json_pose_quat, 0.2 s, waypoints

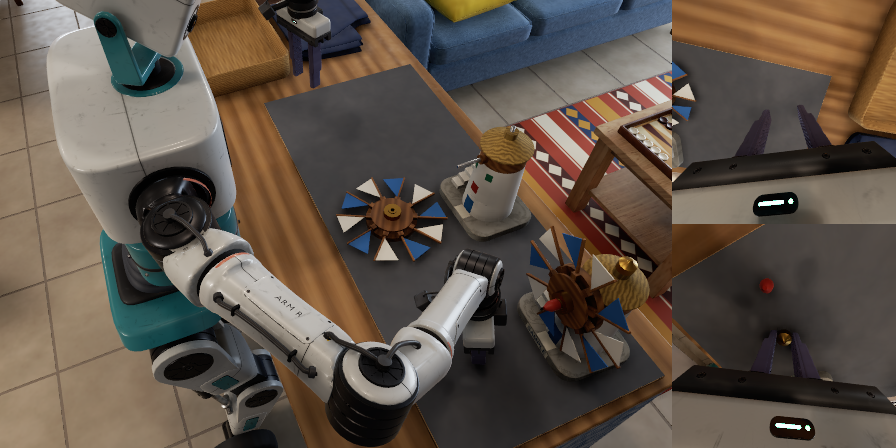R 473 -409 846, 18 -10 -98, 50 86 0, 27. L 410 300 979, 0 0 -100, -34 94 0, 50. Base. Camera 78 -693 1770, 23 56 -79, 92 -38 -1
{"right": {"position": [0.473, -0.409, 0.846], "rotation": [0.099, 0.259, 0.960, -0.026], "gripper": 0.027}, "left": {"position": [0.410, 0.300, 0.979], "rotation": [0.000, 0.174, -0.985, 0.000], "gripper": 0.050}, "base": [0.000, 0.000, 0.000]}

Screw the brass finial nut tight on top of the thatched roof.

{"right": {"gripper": 0.024}}
